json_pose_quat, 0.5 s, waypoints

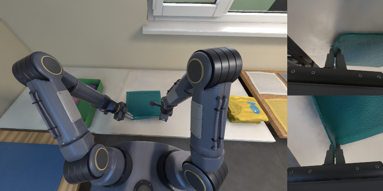R 361 -108 23, 6 2 -100, 98 -22 5, 3. L 349 107 27, -2 -62 -79, 100 -4 0, 4. Base. Head 3 55. Camera 45 4 728, 57 3 -82, 5 -100 0
{"right": {"position": [0.361, -0.108, 0.023], "rotation": [0.009, 0.779, 0.626, 0.030], "gripper": 0.003}, "left": {"position": [0.349, 0.107, 0.027], "rotation": [0.227, 0.682, 0.655, -0.235], "gripper": 0.004}, "base": [0.000, 0.000, 0.000], "head": [0.051, 0.960]}

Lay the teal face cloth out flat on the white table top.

{"right": {"position": [0.349, -0.110, 0.024], "rotation": [0.011, 0.779, 0.626, 0.031], "gripper": 0.040}, "left": {"position": [0.336, 0.106, 0.028], "rotation": [0.224, 0.682, 0.656, -0.232], "gripper": 0.040}}
